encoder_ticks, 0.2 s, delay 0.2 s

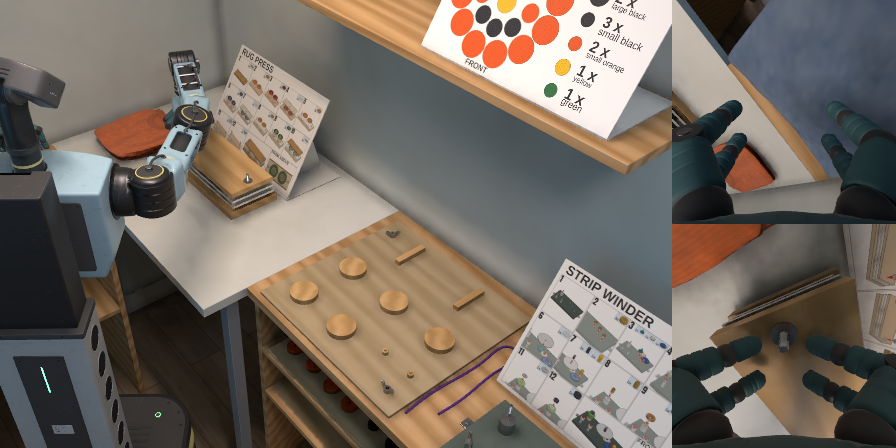R joints 86 15 -71 33 74 -100 91, 628 -224 90, -7 0 -100, 26 -97 -2, 33, tips 19 -25 109, 19 25 110, -19 24 110, -19 -25 110. L joints 92 61 -79 115 -75 85 145, 432 168 159, 3 -31 -95, 1 95 -31, 77, tips 19 47 131, 19 -47 131, -19 -47 131, -19 47 131. Torso joints 608. Base. Camera -1239 -587 1257, 78 -2 -63, -2 -100 1
3026,2222,1240,2424,2887,912,3088,33,19,-25,109,19,25,110,-19,24,110,-19,-25,110,3099,2746,1146,3360,1197,3016,3699,77,19,47,131,19,-47,131,-19,-47,131,-19,47,131,608,0,0,2048

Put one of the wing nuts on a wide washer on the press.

3048,2218,1247,2417,2886,889,3085,34,19,-25,110,19,25,110,-19,24,109,-19,-25,110,3099,2745,1146,3360,1197,3016,3699,78,19,47,131,19,-47,131,-19,-47,131,-19,47,131,608,0,0,2048
